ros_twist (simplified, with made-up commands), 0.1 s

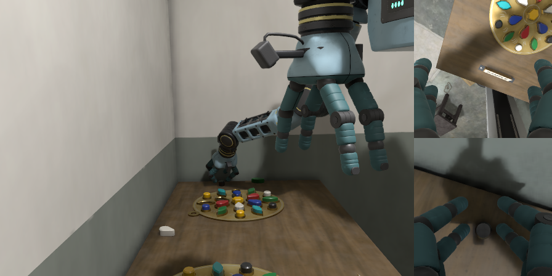R 240 -700 35, -6 -64 -77, -100 9 0, 32, tips 19 -24 131, 19 24 131, -19 24 131, -19 -25 131. L 431 136 289, 0 0 -100, 0 -100 0, 112, tips 19 66 131, 19 -66 131, -19 -66 131, -19 66 131. Base. Camera 702 488 374, -33 -93 -15, -94 33 -4

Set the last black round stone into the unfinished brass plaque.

right_twist: {linear: {x: 0.000, y: 0.000, z: 0.000}, angular: {x: 0.00, y: 0.00, z: 0.00}}
right_gripper: {position: 0.032}
right_thumb: {thumb_x: 0.000, thumb_y: 0.000, thumb_z: 0.000}
right_index: {index_x: 0.000, index_y: 0.000, index_z: 0.000}
right_middle: {middle_x: 0.000, middle_y: 0.000, middle_z: 0.000}
right_ring: {ring_x: 0.000, ring_y: 0.000, ring_z: 0.000}
left_twist: {linear: {x: 0.000, y: 0.000, z: 0.000}, angular: {x: 0.00, y: 0.00, z: 0.00}}
left_gripper: {position: 0.112}
left_thumb: {thumb_x: 0.000, thumb_y: 0.000, thumb_z: 0.000}
left_index: {index_x: 0.000, index_y: 0.000, index_z: 0.000}
left_middle: {middle_x: 0.000, middle_y: 0.000, middle_z: 0.000}
left_ring: {ring_x: 0.000, ring_y: 0.000, ring_z: 0.000}
cmd_vel: {linear: {x: 0.000, y: 0.000}, angular: {z: 0.00}}
